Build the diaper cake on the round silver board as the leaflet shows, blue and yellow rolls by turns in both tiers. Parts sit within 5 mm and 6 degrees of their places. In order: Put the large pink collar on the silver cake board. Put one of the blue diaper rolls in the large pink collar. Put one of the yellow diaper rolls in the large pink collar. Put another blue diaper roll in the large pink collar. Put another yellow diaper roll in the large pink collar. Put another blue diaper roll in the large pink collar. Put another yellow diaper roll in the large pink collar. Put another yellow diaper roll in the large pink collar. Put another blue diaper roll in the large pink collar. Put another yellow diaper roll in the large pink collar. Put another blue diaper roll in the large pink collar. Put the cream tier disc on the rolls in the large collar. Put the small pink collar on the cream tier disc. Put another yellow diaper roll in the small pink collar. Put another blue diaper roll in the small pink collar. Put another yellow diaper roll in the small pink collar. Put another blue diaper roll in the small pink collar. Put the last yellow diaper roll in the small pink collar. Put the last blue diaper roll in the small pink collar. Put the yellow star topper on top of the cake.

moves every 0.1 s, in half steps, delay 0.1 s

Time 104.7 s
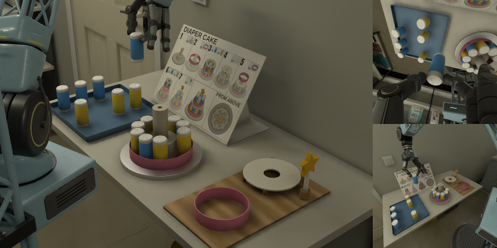C528 R465630635461591487565517425035t500470676i530604673m500528678r470597675e427526557

R546484406497512501500e507464443
R544496405499512502500e506468448
R544508405500512500500
R543522407498512499500
R541534410498512499500
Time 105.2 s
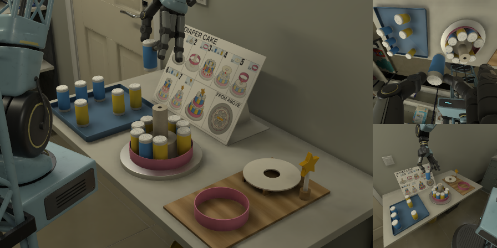C528 R476629612460591492556517419035t500470676i530604673m500528678r470597675e429519544

R542542413498514499500
R540542412498514499500
R540544412498512499500
R538546415498512499500
R534552422498512499500
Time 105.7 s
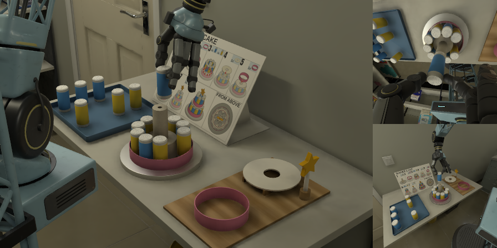C528 R488642586459591497544517412035t500470676i530604673m500528678r470597675e434516536

R530560436498510499500
R523564455498508499500
R512560472
R505548484
R501532494
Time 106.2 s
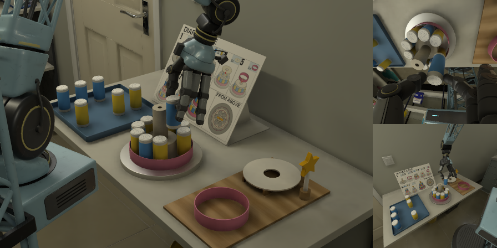C528 R492658574458591499539517409035t500470676i530604673m500528678r470597675e441519540

R501516498
R500504500
hold
hold
R500504500502500497500
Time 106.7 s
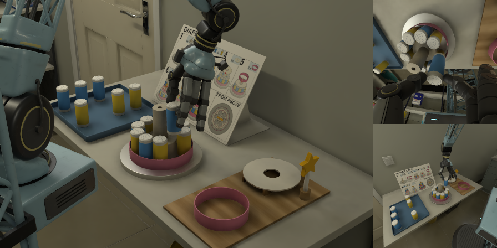C528 R493660574459591499539516409035t500470676i530604673m500528678r470597675e442520541

R500510500501500494500
R500522500
R502538501501500498500
R502548501
R500552500
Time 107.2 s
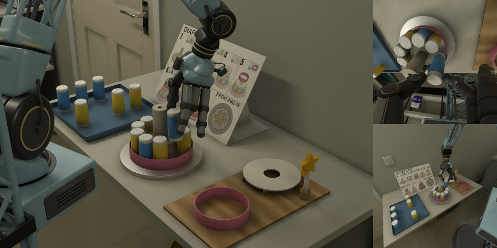C528 R493667574461592499540516410035t500470676i530604673m500528678r470597675e442521542

R499550502
R499548502
R498548499
R499546497
R501538498
